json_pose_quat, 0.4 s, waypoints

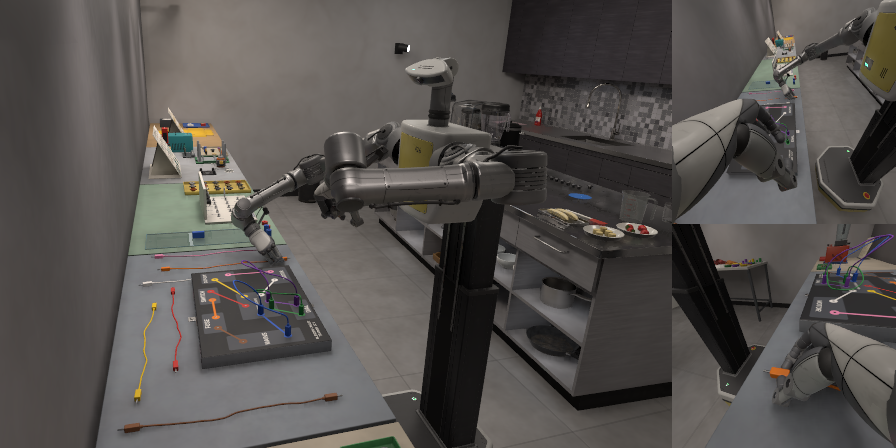R 453 -375 2, -61 -1 -79, -1 100 0, 0, tips 18 38 121, 19 62 122, 7 47 78, -11 43 70. L 463 373 406, -43 -15 -89, -34 94 0, 15, tips 16 -29 122, 18 -73 123, 7 -47 80, -11 -43 71. Base. Camera 832 1388 759, -30 -90 -32, -95 30 4
{"right": {"position": [0.453, -0.375, 0.002], "rotation": [0.323, 0.003, -0.946, 0.002], "gripper": 0.000, "thumb": [0.018, 0.038, 0.121], "index": [0.019, 0.062, 0.122], "middle": [0.007, 0.047, 0.078], "ring": [-0.011, 0.043, 0.070]}, "left": {"position": [0.463, 0.373, 0.406], "rotation": [0.229, 0.166, -0.958, 0.041], "gripper": 0.015, "thumb": [0.016, -0.029, 0.122], "index": [0.018, -0.073, 0.123], "middle": [0.007, -0.047, 0.080], "ring": [-0.011, -0.043, 0.071]}, "base": [0.000, 0.000, 0.000]}

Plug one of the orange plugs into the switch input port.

{"right": {"position": [0.460, -0.366, 0.042], "rotation": [0.312, 0.004, -0.950, -0.001], "thumb": [0.021, 0.068, 0.106], "index": [0.025, 0.035, 0.104], "middle": [0.007, 0.047, 0.073], "ring": [-0.011, 0.043, 0.066]}, "left": {"position": [0.464, 0.373, 0.406], "thumb": [0.017, -0.029, 0.122], "ring": [-0.011, -0.043, 0.070]}}
